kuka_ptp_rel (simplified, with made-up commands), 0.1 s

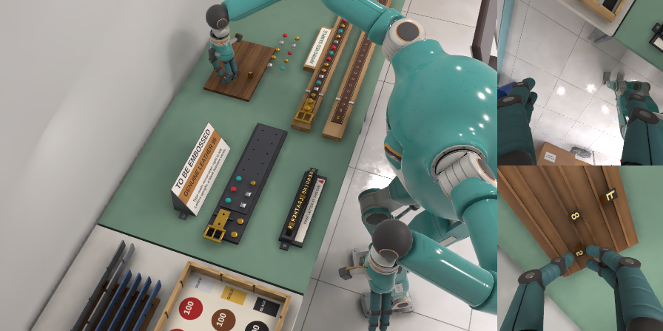R joints 115 76 -95 72 107 -79 -111, 594 -391 49, -4 2 -100, -63 78 4, 17, tips 0 -18 145, 12 17 147, -12 16 146. L joints -22 95 79 109 -72 115 -66, 330 480 234, 0 0 -100, 0 -100 0, 126, tips 0 75 145, 12 -74 147, -12 -74 147. Torso joints 367. Base. Camera 634 978 1394, -5 -60 -80, -100 9 0

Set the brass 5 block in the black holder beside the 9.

R: PTP_REL {A1 -0.32, A2 0.00, A3 0.01, A4 0.12, A5 -0.08, A6 0.33, A7 0.04}
R: GRIP(17.0)
